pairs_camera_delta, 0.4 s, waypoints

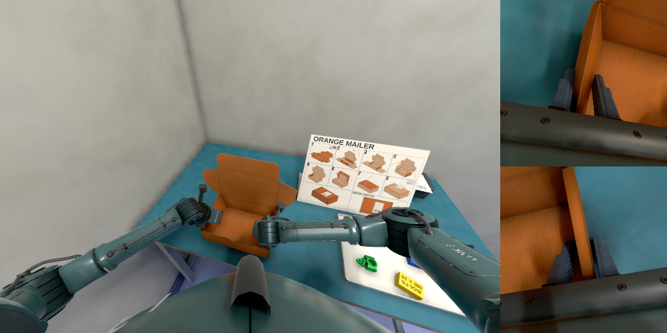R 81 247 634, 15 35 93, 96 16 -22, 28. L -140 196 666, 16 33 93, 96 15 -22, 25. Base. Head 0 42. Camera 629, 0 -74 -67

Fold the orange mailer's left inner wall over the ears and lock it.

R: position x=+2 y=+2 z=+3 rotation rx=+0.2 ry=+0.1 rz=-0.2 | L: position x=-6 y=+1 z=+4 rotation rx=-0.1 ry=-0.9 rz=+1.4 grip=-25 | base forward=+0 left=+0 turn_left=+0.0 | head pan=+0.2 tilt=+0.0
